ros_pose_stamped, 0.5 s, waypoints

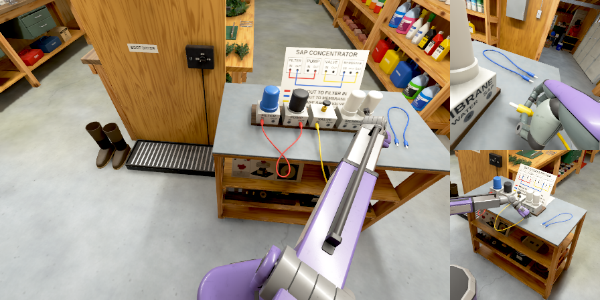R 559 -615 891, 39 -11 -91, -27 -96 0, 0, tips 17 35 104, 19 59 104, 7 32 70, -8 29 64, -17 31 56. Base. Camera 32 156 1583, 64 -11 -76, -16 -99 0
pose: {position: {x: 0.5592, y: -0.6149, z: 0.8914}, orientation: {x: 0.969, y: -0.135, z: 0.207, w: 0.028}}
gripper: {position: 0.0000}
thumb: {thumb_x: 0.0175, thumb_y: 0.0354, thumb_z: 0.1043}
index: {index_x: 0.0193, index_y: 0.0586, index_z: 0.1035}
middle: {middle_x: 0.0067, middle_y: 0.0325, middle_z: 0.0699}
ring: {ring_x: -0.0077, ring_y: 0.0286, ring_z: 0.0643}
little: {little_x: -0.0169, little_y: 0.0309, little_z: 0.0565}
base: {forward: 0.0000, left: 0.0000, turn_left: 0.000}

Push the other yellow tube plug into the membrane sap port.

pose: {position: {x: 0.5655, y: -0.6168, z: 0.8887}, orientation: {x: 0.969, y: -0.128, z: 0.211, w: 0.028}}
gripper: {position: 0.0003}
thumb: {thumb_x: 0.0185, thumb_y: 0.0444, thumb_z: 0.0993}
index: {index_x: 0.0203, index_y: 0.0507, index_z: 0.0991}
middle: {middle_x: 0.0067, middle_y: 0.0325, middle_z: 0.0698}
ring: {ring_x: -0.0079, ring_y: 0.0287, ring_z: 0.0630}
little: {little_x: -0.0160, little_y: 0.0309, little_z: 0.0562}
